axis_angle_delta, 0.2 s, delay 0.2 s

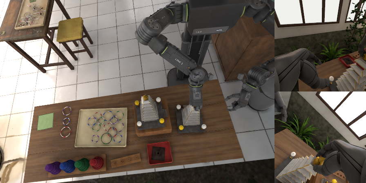R 552 -118 1124, -2 -1 -100, 100 4 -2, 18, tips 12 25 104, 20 54 105, 5 56 105, -8 35 47, -18 35 43. L 557 45 1114, 2 -64 -77, -100 -3 0, 28, tips 12 -11 104, 12 -67 105, 5 -36 62, -8 -34 55, -18 -33 50. Base. Camera 891 -304 2073, -41 -13 -90, -1 99 -14

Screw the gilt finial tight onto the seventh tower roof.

right position: 0.1 -0.1 0.0; rotation: -0.01 -0.01 -1.00 61.3; gripper: 0.3; thumb: 0.1 1.2 -0.3; index: -0.1 -0.6 -0.1; middle: 0.0 -0.6 -0.1; ring: 0.0 0.0 0.0; little: 0.0 0.0 0.0
left position: 0.0 0.1 0.0; rotation: 0.34 -0.16 0.93 0.1; thumb: 0.0 0.0 0.0; index: 0.0 -0.1 0.0; middle: 0.0 -0.1 -0.1; ring: 0.0 0.0 0.0; little: 0.0 0.0 0.0
base: 0.0 0.0 0.0
